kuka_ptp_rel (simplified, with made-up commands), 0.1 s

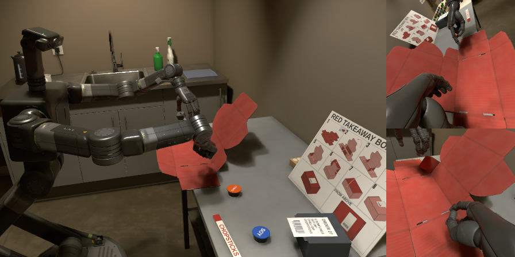R joints 95 34 -90 52 123 -70 -21, 616 -191 931, -35 24 -91, 74 66 -11, 0, tips 33 78 94, 29 110 121, 5 40 64, -10 38 59, -22 37 54. L joints 82 26 -50 69 80 -84 -23, 614 128 988, -2 2 -100, -52 85 3, 76, tips 15 -2 124, 21 -92 126, 4 -94 125, -12 -93 122, -28 -95 107. Torso joints 240. Base. Camera 474 -1258 1530, 11 91 -40, 99 -14 -3

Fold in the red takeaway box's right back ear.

R: PTP_REL {A1 -2.11, A2 0.48, A3 1.64, A4 -2.50, A5 1.58, A6 0.98, A7 -0.72}
L: PTP_REL {A1 0.18, A2 -2.60, A3 -0.09, A4 -3.37, A5 0.91, A6 -0.07, A7 -4.63}
L: GRIP(68.9)
L: SET_middle({middle_x 0.0, middle_y 1.6, middle_z 0.0})
